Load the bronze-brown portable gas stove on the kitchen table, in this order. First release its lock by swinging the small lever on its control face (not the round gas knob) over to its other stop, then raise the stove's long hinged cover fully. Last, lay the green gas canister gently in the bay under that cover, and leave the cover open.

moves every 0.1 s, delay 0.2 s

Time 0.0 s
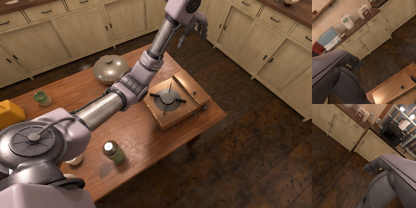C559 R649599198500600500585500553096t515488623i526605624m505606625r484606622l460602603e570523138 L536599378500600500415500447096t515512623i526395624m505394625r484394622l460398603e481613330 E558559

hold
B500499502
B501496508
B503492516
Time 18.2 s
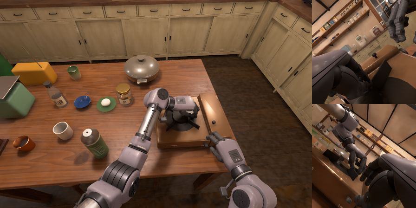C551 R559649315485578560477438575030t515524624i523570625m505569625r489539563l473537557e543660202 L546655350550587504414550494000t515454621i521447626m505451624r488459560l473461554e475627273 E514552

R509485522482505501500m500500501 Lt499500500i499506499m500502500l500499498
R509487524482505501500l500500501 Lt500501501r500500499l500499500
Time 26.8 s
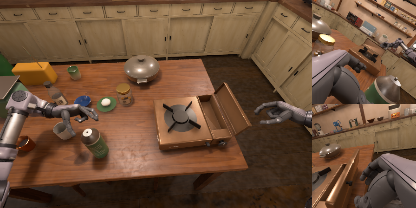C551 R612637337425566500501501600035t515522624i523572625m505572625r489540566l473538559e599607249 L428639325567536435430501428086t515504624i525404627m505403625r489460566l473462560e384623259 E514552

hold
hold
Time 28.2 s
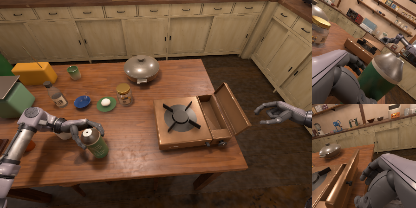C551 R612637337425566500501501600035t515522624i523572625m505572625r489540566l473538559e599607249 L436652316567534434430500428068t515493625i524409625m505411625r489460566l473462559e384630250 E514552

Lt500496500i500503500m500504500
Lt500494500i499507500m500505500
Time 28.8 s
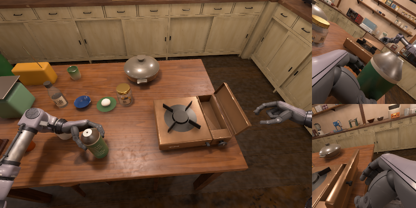C551 R612637337425566501501501600035t515522624i523572625m505572625r489540566l473538559e599607248 L436652316567534434430500428063t515493624i524414625m505415625r489460566l473462560e383630250 E514552

Lt502462493i499519499m500516497
Lt503458490i498521498m500519496r500500497l500500497
Lt504458489i498523497m500520495r500500497
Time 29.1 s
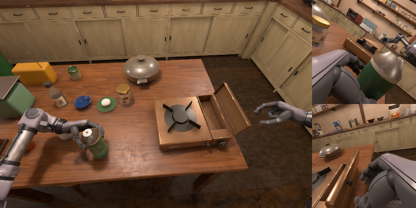C551 R612637337425566501501501600035t515522624i523572625m505572625r489540566l473538559e599607249 L436652316567534434430500428060t515490624i524414625m505416625r489460564l473462558e384630250 E514552

L500499500r500500497l500500498
L500497500i498524497r500500497l500500498
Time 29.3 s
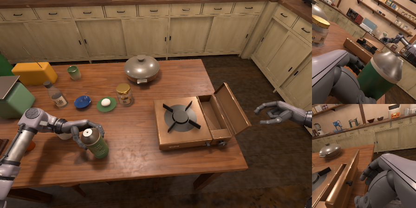C551 R612637337425566501501501600035t515522624i523572625m505572625r489540566l473538559e599607248 L436652316567534434430500428059t515489624i524414625m505416625r489460563l473462557e383630250 E514552

L500494500r500500497l500500498
L500489500
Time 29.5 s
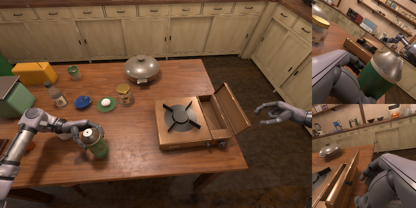C551 R612637337425566500501501600035t515522624i523572625m505572625r489540566l473538559e599607249 L436651316567534434430500428059t514489624i524414625m505416625r489460561l473462556e383630250 E514552

L500485501r500499497l500499498
L499483501
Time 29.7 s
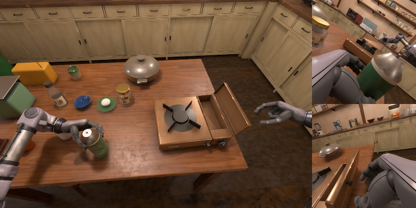C551 R612637337425566500501501600035t515522624i523572625m505572625r489540566l473538559e599607249 L436649316567534434430500428059t513489624i524415625m505416625r489460559l473462555e382628250 E514552

L500481500
L500484500t507459489r500499499l500499498
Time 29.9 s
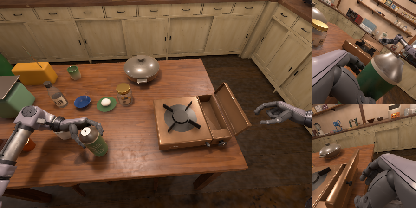C551 R612637337425566500501501600035t515522624i523572625m505572625r489540566l473538559e599607249 L436647316567534435430500428059t513489624i524415625m505416625r488459558l473462554e382628250 E514552

hold
hold
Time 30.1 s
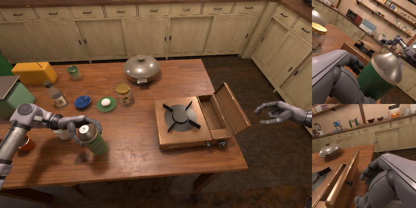C551 R612637337425566500501501600035t515522624i523572625m505572625r489540566l473538559e599607249 L436642316567534434430500428059t513489624i524415625m505416625r488459557l473461553e379625250 E514552

hold
L506498508503501502500m500520496r500499499l500499499
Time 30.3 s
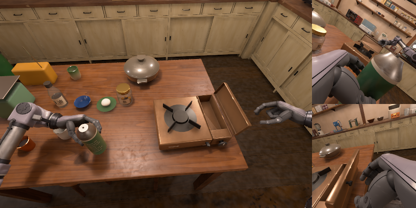C551 R612637337425566501501501600035t515522624i523572625m505572625r489540566l473538559e599607249 L436642316567534434430500428059t514489625i524415625m505416625r488458556l472461552e379625250 E514552

L513496517507502504500
L522495526511503506500
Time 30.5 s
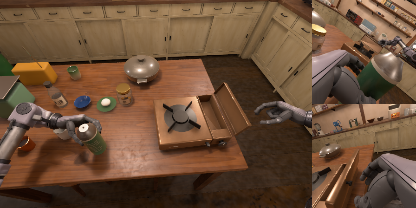C551 R612638337425566500501501600035t515522624i523572625m505572625r489540566l473538559e599607249 L436642317567536435430500429059t514489625i524415625m505416625r488458556l472460552e381626251 E514552

L528495530513504508500
L534493532514505509500
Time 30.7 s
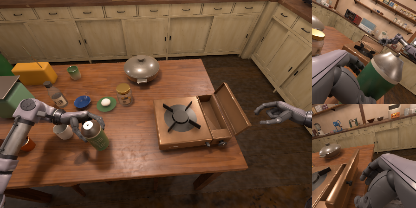C551 R612637337425566501501501600035t515522624i523572625m505572625r489540566l473538559e599607248 L439641321564542436429502430059t514489625i524415625m505416625r488457556l472460551e383627253 E514552

L536492531515505510500
L536492528515504510500
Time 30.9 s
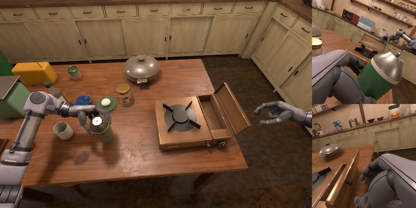C551 R612637337425566501501501600035t515522624i523572625m505572625r489540566l473538559e599607249 L448640330557555439425505434059t514489625i524415625m505416625r488457555l472460551e396630264 E514552

L537492527515504509500
L539491527515504509500
